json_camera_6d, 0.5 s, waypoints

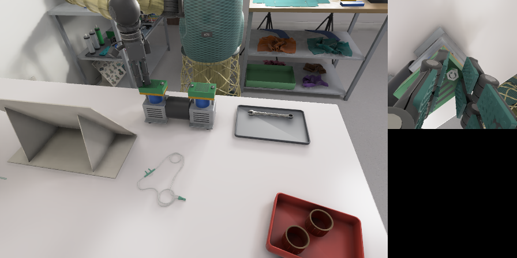R -188 -182 800, 5 71 70, -34 -65 68, 20. Base. Camera 603, -5 -70 -71
{"arm": {"position": [-0.188, -0.182, 0.800], "rotation": [-0.939, 0.274, -0.206, -0.339, -0.649, 0.681], "gripper": 0.020}, "base": [0.000, 0.000, 0.000]}

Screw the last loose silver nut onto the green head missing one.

{"arm": {"position": [-0.188, -0.182, 0.801], "rotation": [-0.263, 0.690, -0.675, -0.963, -0.149, 0.222], "gripper": 0.020}, "base": [0.000, 0.000, 0.000]}
